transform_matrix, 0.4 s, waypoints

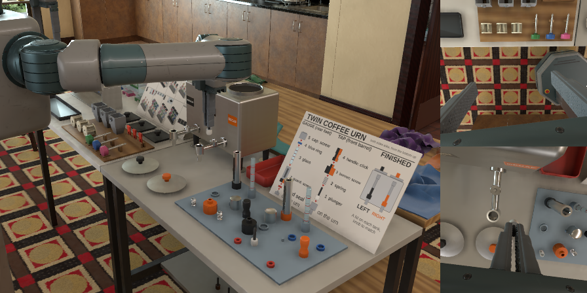R 626 -193 216, 0 0 -100, -15 -99 0, 7. L 420 473 431, 0 0 -100, 0 -100 0, 128. Base. Camera -402 -1267 790, 65 64 -41, 71 -71 1
right matrix: 0.989 -0.149 -0.003 0.626 -0.149 -0.989 -0.003 -0.193 -0.002 0.003 -1.000 0.216; gripper: 0.007
left matrix: 1.000 0.001 -0.002 0.420 0.001 -1.000 0.000 0.473 -0.002 0.000 -1.000 0.431; gripper: 0.128
base: 0.000 0.000 0.000

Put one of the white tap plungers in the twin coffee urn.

right matrix: 0.989 -0.148 0.002 0.643 -0.148 -0.989 0.002 -0.031 0.001 -0.002 -1.000 0.203; gripper: 0.000
